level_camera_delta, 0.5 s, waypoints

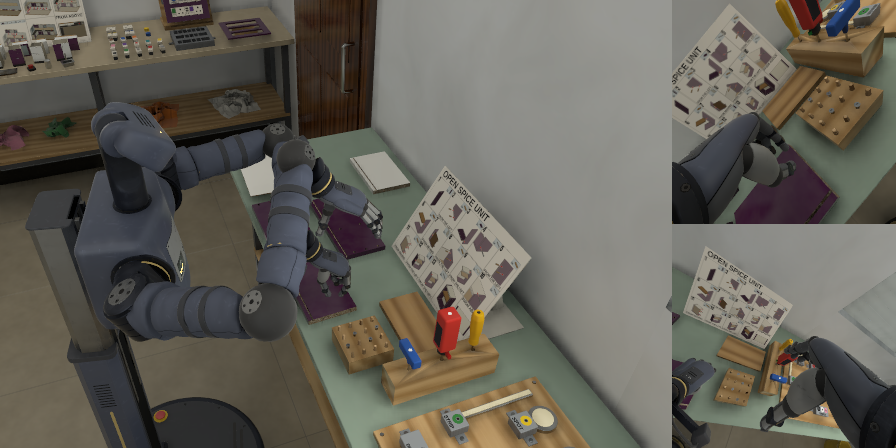R 30 820 1004, 0 100 0, 99 0 15, 96, tips 15 -12 123, 21 106 124, 4 106 125, -13 107 122, -28 104 102. L 6 1130 1122, 0 100 1, -100 0 -4, 8, tips 15 -30 124, 15 -63 126, 6 -44 75, -10 -40 66, -21 -39 59. Base. Camera 2086, 0 63 78, 100 -1 0

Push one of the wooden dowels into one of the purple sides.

R500499500 L541509430499502499501t500500500i500500500m500500500r500500500l500500499
